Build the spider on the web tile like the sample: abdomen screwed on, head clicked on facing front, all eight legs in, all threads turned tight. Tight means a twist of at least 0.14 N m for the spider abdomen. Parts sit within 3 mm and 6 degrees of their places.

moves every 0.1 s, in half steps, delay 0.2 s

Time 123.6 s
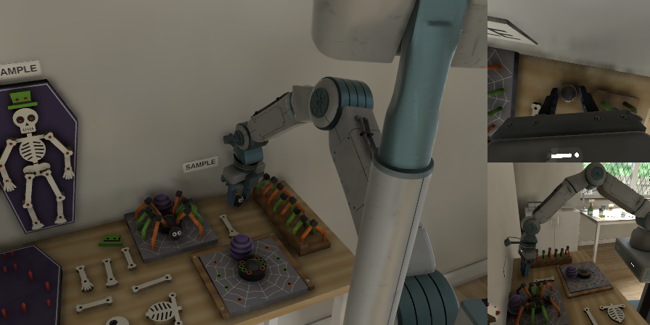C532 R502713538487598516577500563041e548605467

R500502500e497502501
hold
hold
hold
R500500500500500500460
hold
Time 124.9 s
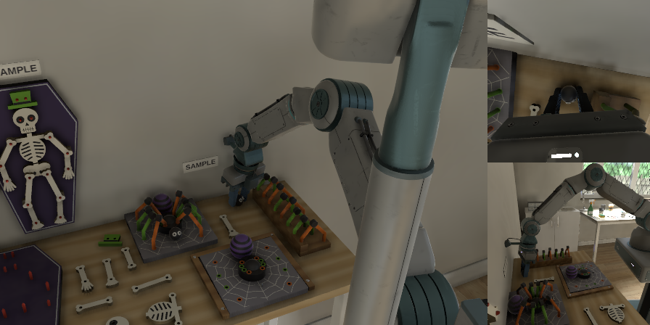C532 R502712538487598516577500563029e548605467

R501398498
R503386486502502501500
R507386464503508503500
R511410430509514505500
R518450396514522507500
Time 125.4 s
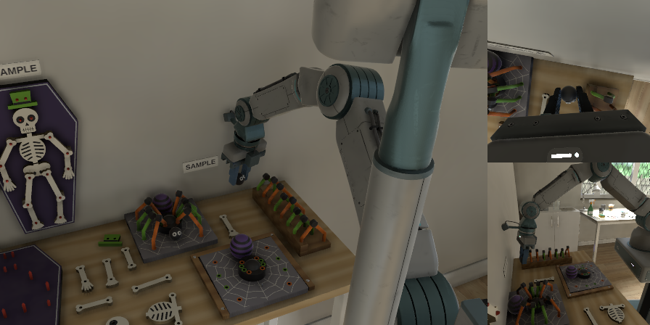C532 R503687535486597518579500561029e552590457

R520484377514526509500
R520496377507526509500
R518502394502522507500
R515502414498516506500
R512502432497512503500
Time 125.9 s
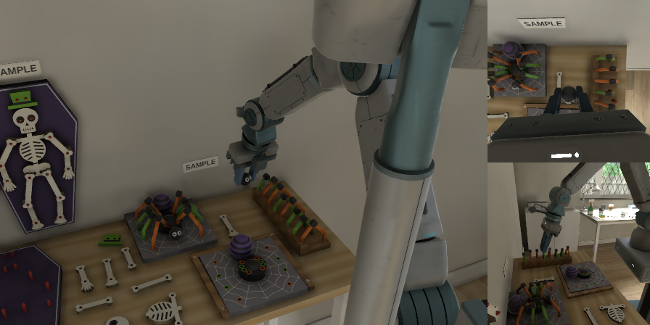C532 R507680507484594530590501544029e553569431

R509502446497510503500
R510502440495512502500
R515500420491514501500
R519500396490520498500
R523500376488524493500
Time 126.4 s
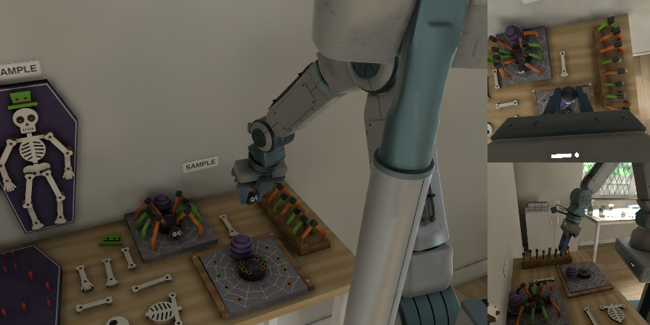C532 R510680489485595528594505533029e554563419

R525514370486526491500
R526536379487524489500
R520562411490518492500
R509584454493510495500
R502588484
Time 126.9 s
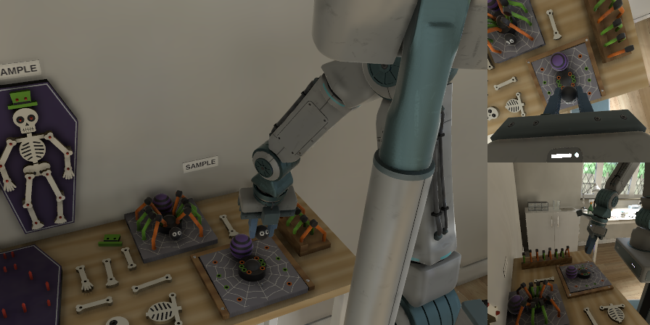C532 R516687459496598522599501513029e553560406

R499572497
R501546498
R500526500
R499514502
R499508502
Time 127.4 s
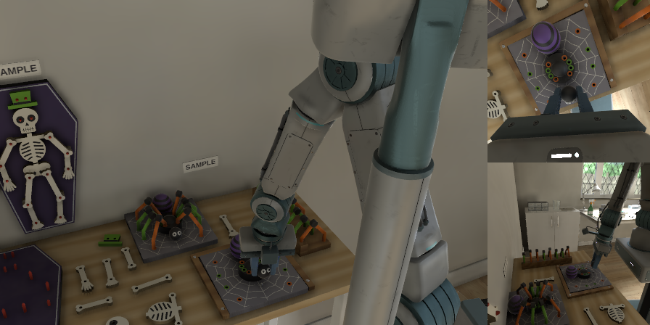C532 R516702457498598520599500511029e540565416

R500506500
hold
hold
hold
R499504502500502500500
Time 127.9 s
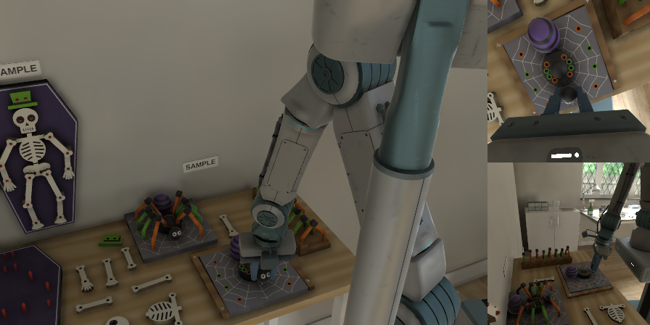C532 R516704458497598520599500511029e539566417

R497508503
R497512503500502500500
R497512501
R498512499
R500510500
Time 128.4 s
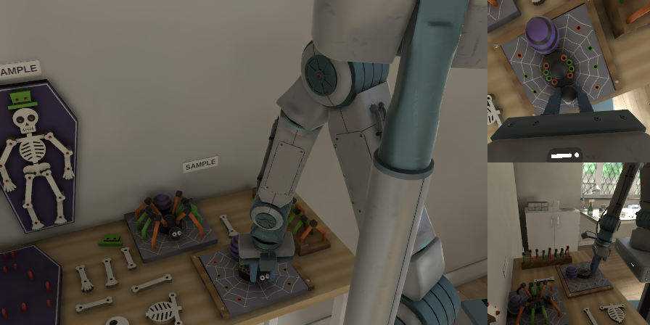C532 R515707458498598520600500510029e536568418

R500510500
R500510500
R500512500
R502514501
R501518503
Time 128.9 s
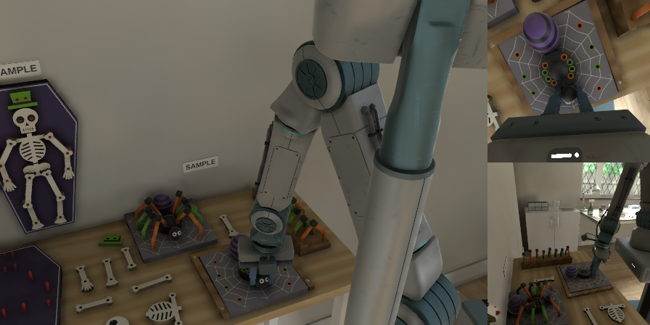C532 R515708458498598521600500510029e533569418

R499520502
R499522502
R501520503
R501520503
R500524504
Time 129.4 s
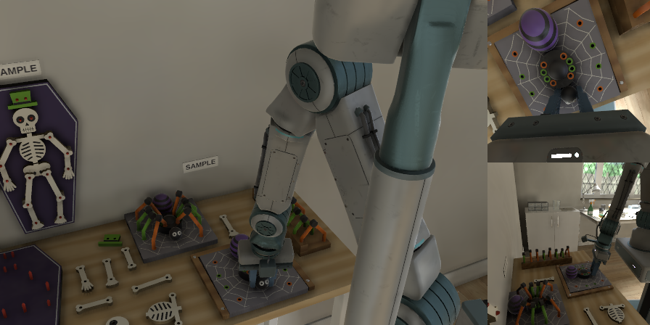C532 R515710458497598521600500510029e531570419

hold
hold
R499514502
R499510502
R499508502
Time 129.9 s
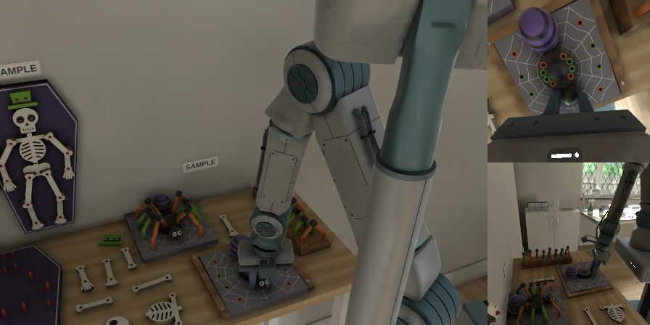C532 R515711458498598521600500510029e531570419

hold
hold
R499500502500500500500
hold
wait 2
R499500502500500500511
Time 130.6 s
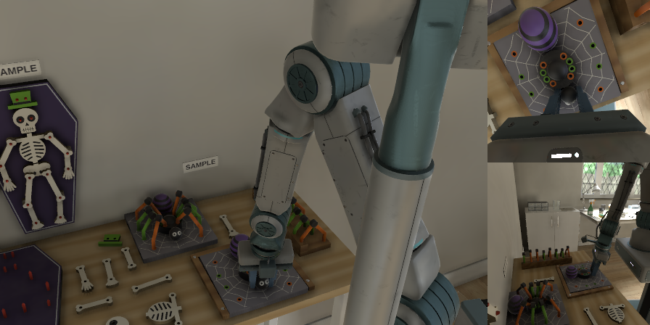C532 R515711458498598521600500510029e531570419

hold
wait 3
R500502500
R502492501
R502466501
R502432501
